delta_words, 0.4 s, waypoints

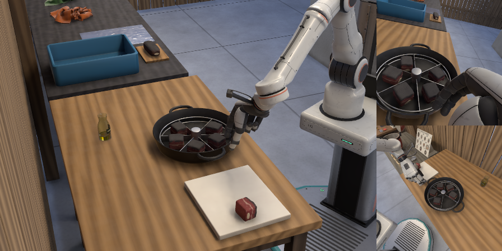R 126 926 1431, -33 94 -6, 1 7 100, 53, tips 21 29 177, 34 103 178, 9 104 178, -14 57 94, -30 56 85. Camera 1042, -1 52 85, 100 2 0

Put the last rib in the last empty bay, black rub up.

R right 34 up 6 near 144 tipnear 1 ccw 19 tipleft 13 open 1t500500500i500500500r500500500l501500499
